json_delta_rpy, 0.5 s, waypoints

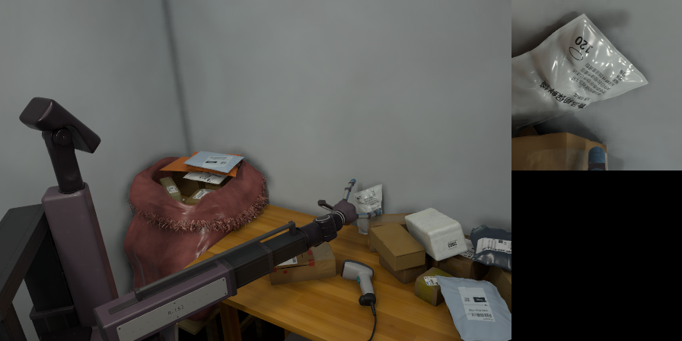R 836 445 155, 71 70 -10, 55 -45 70, 142, tips 0 -82 147, 71 41 147, -71 41 147. Camera 308 -1003 989, 11 91 -40, 98 -16 -10

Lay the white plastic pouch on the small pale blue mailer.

{"arm": {"position": {"x": 49.0, "y": 47.3, "z": -0.2}, "thumb": {"thumb_x": 0.0, "thumb_y": 0.1, "thumb_z": 0.0}}}
